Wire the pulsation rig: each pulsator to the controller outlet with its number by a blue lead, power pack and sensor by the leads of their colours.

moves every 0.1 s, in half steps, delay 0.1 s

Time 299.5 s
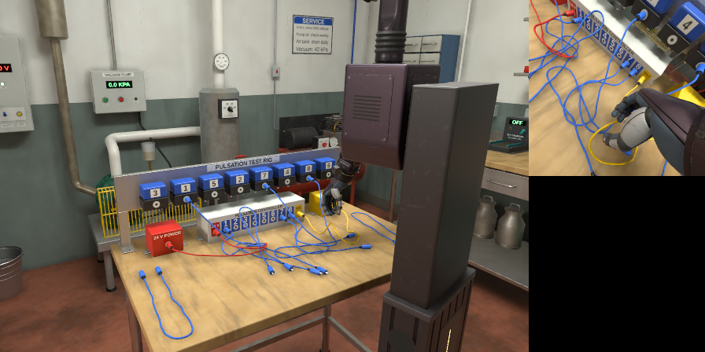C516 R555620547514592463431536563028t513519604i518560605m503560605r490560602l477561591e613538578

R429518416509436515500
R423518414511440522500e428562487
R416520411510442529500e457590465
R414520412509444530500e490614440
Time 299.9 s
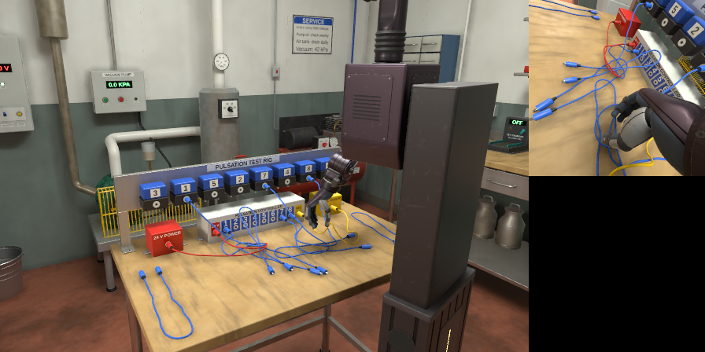C516 R540624529517596478406523526028t513519604i518560605m503560605r490560602l477561591e598552575

R416522413504446529500e492608431
R418524417502448530500e470578442
R423528430498456527500
R432532442498464522500
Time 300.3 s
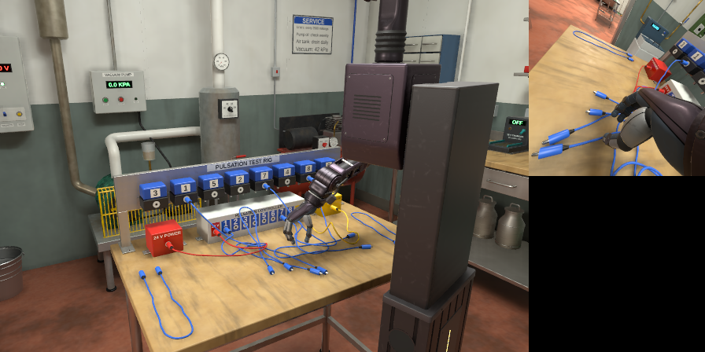C516 R522629511503599485401502488028t513519604i518560605m503560605r490560602l477561591e591569564

R446530461499476514500
R465526479498488509500
R480520489
R491512495
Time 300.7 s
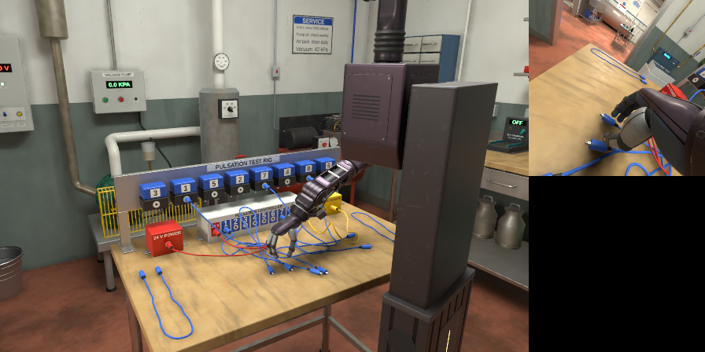C516 R512635504497599483404492473028t513519604i518560605m503560605r490560602l477561591e583572560

R496506499
hold
hold
R494502498
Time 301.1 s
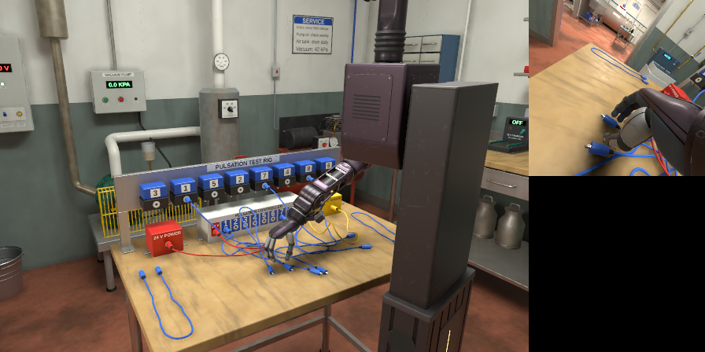C516 R511636504497598483404492473028t513519604i518560605m503560605r490560602l477561591e582572560

R488508496503502500500
R478518495503504500500
R468528495502504501500
R471532494502504501500
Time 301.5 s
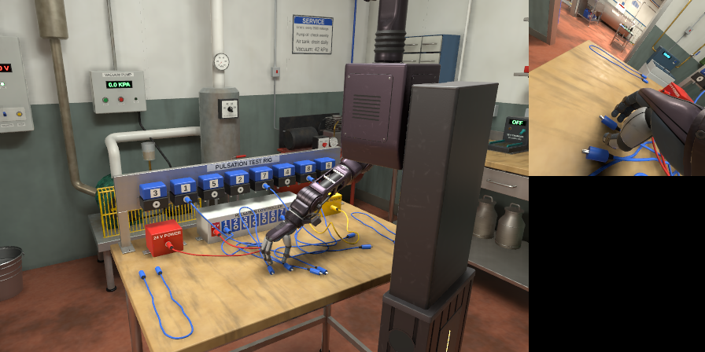C516 R507640503496599484404492475028t513519604i518560605m503560605r490560602l477561591e579574556

R483530496
R490520497
R494512498
hold
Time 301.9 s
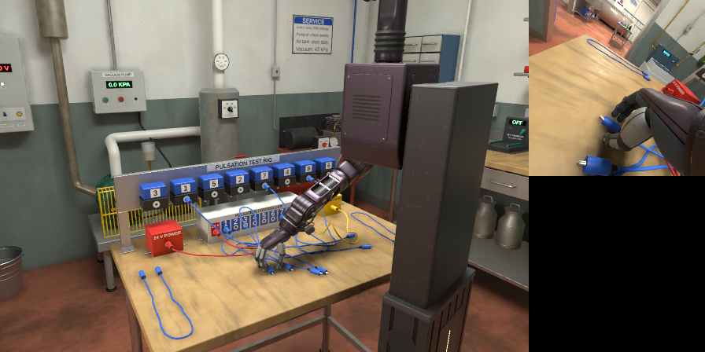C516 R504644503496599485403492476029t513519604i518560605m503560605r490560602l477561591e577576553

hold
Rt500504500i500496500m500495500r500495500l500495500
hold
R500504500t500505500i500496500m500495500r500495500l500495500
Rt500505500i500496500m500495500r500495500l500495500
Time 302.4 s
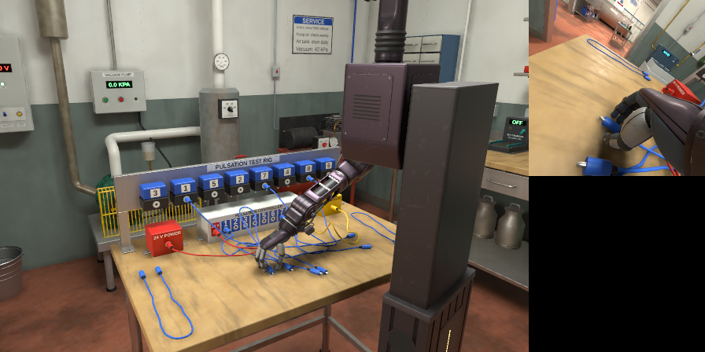C516 R504644503496599485403492476022t513521604i518556605m503555605r490555602l477557591e577576553

Rt500505500i500496500m500495500r500495500
Rt500505500i500496500m500494500r500495500l500496500
Rt500505500i500496500m500494500r500495500l500496500
Rt500506500i500496500m500494500r500495500l500496500
